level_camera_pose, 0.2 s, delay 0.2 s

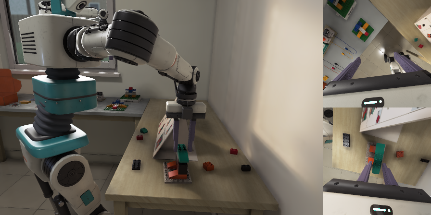R 84 331 650, -1 100 0, 100 1 6, 39. L -368 49 1345, 0 100 0, 72 0 -70, 128. Base. Camera 445, 1 27 96, 100 -3 0
R521583412499600500600501506039 L408512586500600500572500430128 B500500500

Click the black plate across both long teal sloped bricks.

R510575420492600500582507556079
